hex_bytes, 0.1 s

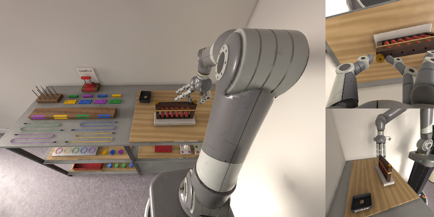R 204 559 549, 0 100 0, -98 0 22, 34, tips 0 -30 176, 30 123 159, 0 27 178, -30 125 157. Base. Camera 774, 0 76 65, 100 0 0

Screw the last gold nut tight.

8027F980880080E590D458008218008008008008007E5800800800800800800800
